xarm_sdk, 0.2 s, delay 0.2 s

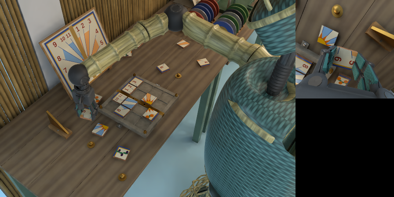R 679 271 68, 1 0 -100, 88 48 1, 56. Base. Camera -110 682 1095, 47 -48 -74, -71 -71 0
arm.set_servo_cartesian([678.8, 271.3, 67.9, 179.6, 0.0, 118.4])
arm.set_gripper_position(423)
base.move(0.0, 0.0, 0.0)

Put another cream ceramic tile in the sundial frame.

arm.set_servo_cartesian([650.3, 176.6, 74.4, 179.9, 0.1, 113.6])
arm.set_gripper_position(402)
